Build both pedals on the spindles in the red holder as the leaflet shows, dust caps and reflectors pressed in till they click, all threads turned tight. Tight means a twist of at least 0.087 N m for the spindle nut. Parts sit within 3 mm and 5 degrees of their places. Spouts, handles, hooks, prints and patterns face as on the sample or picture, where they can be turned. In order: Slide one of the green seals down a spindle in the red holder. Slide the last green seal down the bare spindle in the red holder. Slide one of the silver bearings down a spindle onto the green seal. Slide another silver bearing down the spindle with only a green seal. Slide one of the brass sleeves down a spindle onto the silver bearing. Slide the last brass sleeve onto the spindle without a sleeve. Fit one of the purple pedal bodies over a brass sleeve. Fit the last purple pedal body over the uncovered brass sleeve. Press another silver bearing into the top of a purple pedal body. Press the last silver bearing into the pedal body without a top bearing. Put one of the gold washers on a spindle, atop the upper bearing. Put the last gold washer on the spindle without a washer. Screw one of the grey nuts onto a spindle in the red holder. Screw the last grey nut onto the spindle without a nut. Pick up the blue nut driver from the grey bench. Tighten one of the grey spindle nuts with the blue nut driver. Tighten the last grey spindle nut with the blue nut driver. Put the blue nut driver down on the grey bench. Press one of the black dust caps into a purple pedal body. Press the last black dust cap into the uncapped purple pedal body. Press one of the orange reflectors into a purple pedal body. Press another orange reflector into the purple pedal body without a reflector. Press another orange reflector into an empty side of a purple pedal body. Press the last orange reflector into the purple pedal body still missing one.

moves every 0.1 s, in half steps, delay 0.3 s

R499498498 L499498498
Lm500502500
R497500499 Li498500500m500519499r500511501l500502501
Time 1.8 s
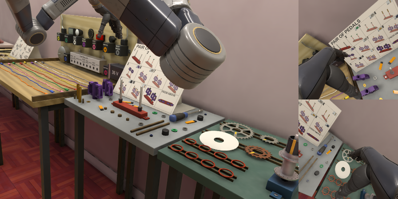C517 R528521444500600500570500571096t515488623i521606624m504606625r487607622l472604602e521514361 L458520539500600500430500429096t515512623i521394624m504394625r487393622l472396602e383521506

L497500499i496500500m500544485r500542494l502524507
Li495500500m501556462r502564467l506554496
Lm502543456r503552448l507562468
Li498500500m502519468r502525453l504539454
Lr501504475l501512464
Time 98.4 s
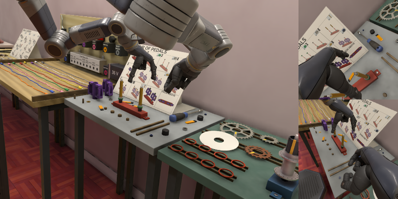C517 R519553443453588502504500600011t518529606i518565608m507543574r490540566l479539560e505496351 L499556497499600505420502439096t515512623i524398625m507394625r490460566l478461559e409531509

L457500554497504499500t499488500i500507499m500512500
L449498566498504501500t500487500i500511500m500512500e441514505
L445498572500504500500t500489500i500512500m500512500e440512501
L445498572500504500500t500491500i500512500m500512500e441514494
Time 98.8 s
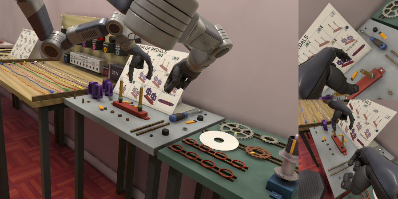C517 R519553443453588502504500600011t518529606i518565608m507543574r490540566l479539560e505496351 L494556504500600504420502440070t515494625i524409625m507409626r490460566l478461559e401534510

L445500572498504501500t500500499i500501500m500502500e446512490
L445500572498504501500t501491498i500505499m500504498r500500498l501500499e451510490
L445500572499504498500t500501500i500502500m500501500r500500501l501500500e456508488
L445504572498504501500t501492499i500507499m499507499r500500499l500500499
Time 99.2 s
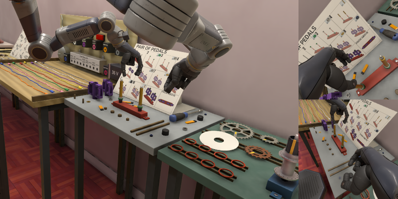C517 R519553443453588502504500600011t518529606i518565608m507543574r490540566l479539560e505496351 L483556520500600503418501443043t515481625i524423625m507424626r490460566l478461559e388537508

L445510572498504501500t500501501i500502501m500502501r500500501l500500501
L446518569t500495500i500502500m500502500l500499500
L448524569500502500500t501487497i499506499m500506498r500499498l500499498
L448528569500504500500t499502500i500501500m500500501r500500501l501500500
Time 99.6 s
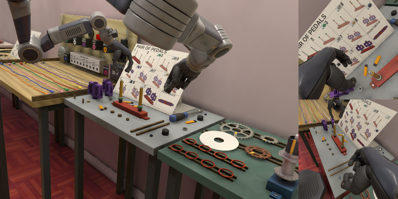C517 R519553443453588502504500600011t518529606i518565608m507543574r490540566l479539560e505496351 L471557536500600502416501445035t516477624i524427625m506427625r490460565l479461559e379539506

L450528564497504499500m500499501r500500501l500501501e477496501
L458526556497504499500e479494506
L466520544t500504501e485496506
L477514529
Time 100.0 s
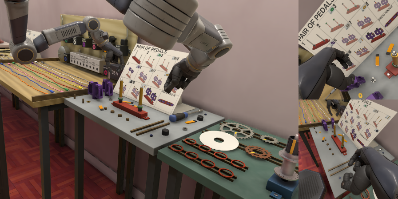C517 R519553443453588502504500600011t518529606i518565608m507543574r490540566l479539560e505496351 L460562551500600501415500448027t516472623i523430625m506430625r490460565l479461559e373539503

L486506514
hold
hold
hold
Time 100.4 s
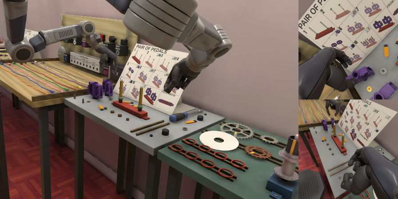C517 R518553443453588502504500600011t518529606i518565608m507543574r490540566l479539560e505496351 L454567559500600500414500449036t515479624i524428625m506428626r490460566l478461560e371539504

hold
hold
L499500498
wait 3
L497510499500502500500
